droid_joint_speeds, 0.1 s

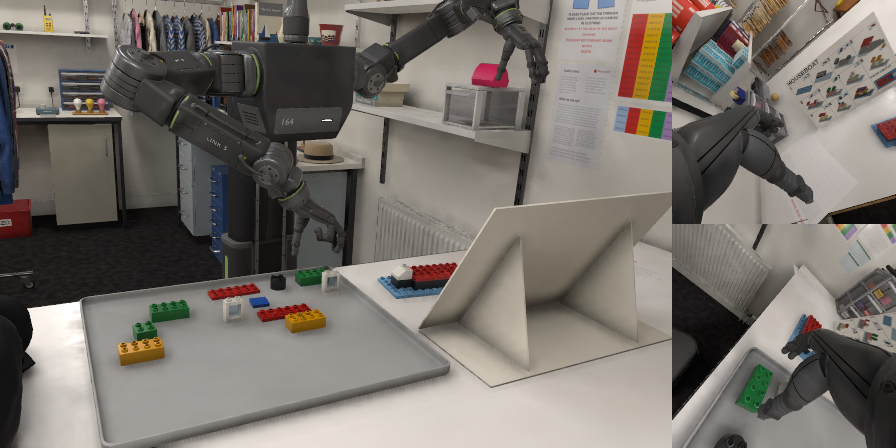R joints 96 60 -125 116 101 -28 -35, 420 -171 77, 0 0 -100, 26 97 0, 74, tips 12 -4 104, 19 83 106, 5 82 105, -8 34 55, -18 33 50. L joints -17 124 36 108 103 -63 40, 499 298 424, 0 0 -100, -100 0 0, 81, tips 13 10 103, 18 -89 104, 3 -89 105, -11 -90 102, -24 -88 86. Torso joints 892. Base. Camera 1326 -808 471, -76 58 -29, 59 81 5

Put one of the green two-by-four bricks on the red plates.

[0.00, 0.00, 0.00, 0.00, 0.00, 0.00, 0.00, 0.08, 0.000, 0.000, 0.000, 0.000, 0.000, 0.000, 0.000, 0.000, 0.000, 0.000, 0.000, 0.000, 0.000, 0.000, 0.000, 0.00, 0.00, 0.00, 0.00, 0.00, 0.00, 0.00, 0.00, 0.000, 0.000, 0.000, 0.000, 0.000, 0.000, 0.000, 0.000, 0.000, 0.000, 0.000, 0.000, 0.000, 0.000, 0.000, 0.000, 0.000, 0.000, 0.00]
